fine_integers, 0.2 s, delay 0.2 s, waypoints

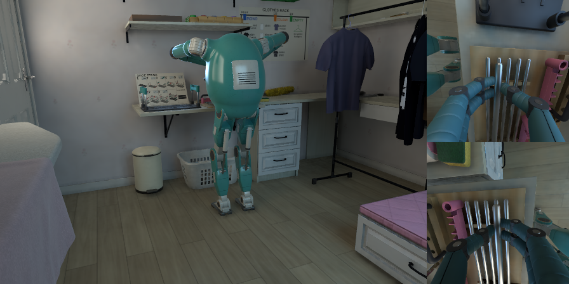R 322 -294 852, 15 0 -99, -99 0 -15, 5, tips 0 -12 145, 12 10 146, -12 10 146. L 320 30 853, 14 -1 -99, 99 2 14, 5, tips 0 11 145, 12 -11 146, -12 -11 146. Base. Camera -1969 843 1067, 92 -32 -24, -34 -94 -2
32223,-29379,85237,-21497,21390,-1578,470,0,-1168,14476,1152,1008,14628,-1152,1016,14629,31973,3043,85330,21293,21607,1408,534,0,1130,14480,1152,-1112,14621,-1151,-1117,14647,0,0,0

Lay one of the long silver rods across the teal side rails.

39095,-27931,92387,-21534,21331,-1598,0,0,1364,13008,1152,-1009,13614,-1151,-1008,13612,38964,4421,92404,21432,21560,1426,0,0,-1429,13014,1151,890,13689,-1151,986,13575,-11,-32,-4
